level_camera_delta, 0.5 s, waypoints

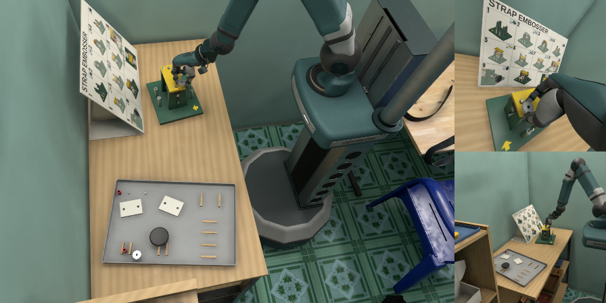R -85 934 798, -12 97 -20, -86 0 51, 8, tips 6 31 123, 17 62 126, 6 45 63. Base. Camera 1083, 7 87 49, 100 -8 0

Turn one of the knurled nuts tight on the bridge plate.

R502500502494510503492t518534485i505466483m500500500 B500500500
